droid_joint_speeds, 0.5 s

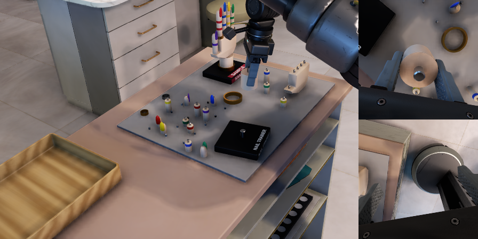R joints 132 34 -110 131 -70 29 -131, 400 -220 260, 0 0 -100, -68 -73 0, 110. L joints 114 18 -120 113 -70 7 61, 496 190 130, 10 15 -98, 87 -50 1, 45. Torso joints 741. Camera -331 851 708, 74 -38 -56, -51 -86 -8

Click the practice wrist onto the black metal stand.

[0.00, 0.00, 0.00, 0.00, 0.00, 0.00, 0.00, 0.00, 0.13, 0.43, -0.03, 0.67, -0.07, -0.14, 0.30, 0.68, 0.000]
